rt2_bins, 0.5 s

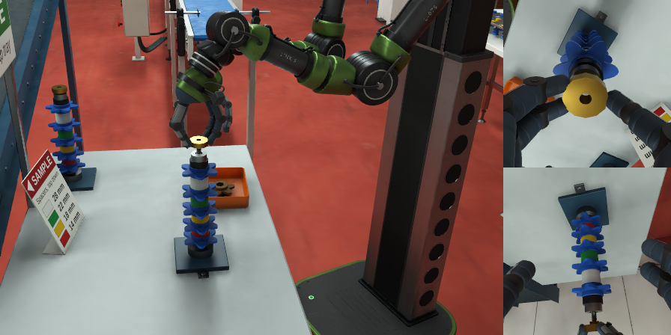R 585 -64 257, 26 51 -82, -89 45 0, 94, tips 0 -56 145, 12 55 146, -12 55 146. L 670 95 304, 0 0 -100, 100 9 0, 30, tips 0 24 145, 12 -23 146, -12 -22 146. Base. Camera 1108 1103 809, -44 -77 -46, -88 48 3

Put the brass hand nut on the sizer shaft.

0 128 128 128 128 128 128 65 128 128 128 128 128 128 128 128 128 128 128 120 128 128 128 225 128 128 128 128 128 128 128 128 128 128 128 128
